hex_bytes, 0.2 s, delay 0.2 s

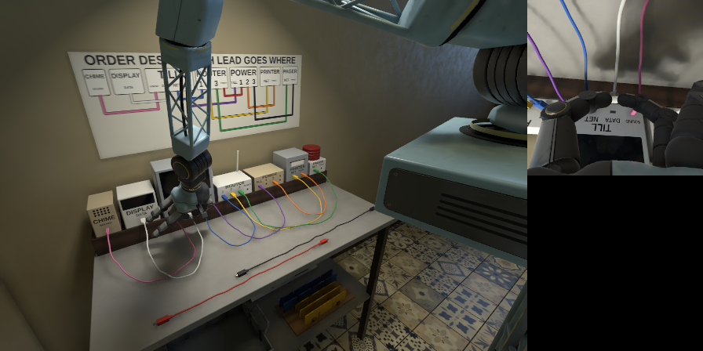R -270 469 729, -25 88 40, -83 1 -55, 8, tips 0 -17 159, 30 125 157, 0 14 161, -30 127 155. Base. Camera 1366, -1 40 92, 100 2 0

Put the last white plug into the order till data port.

7FC80680780C8087F9FFF800800800800800800800800800800800800800800800
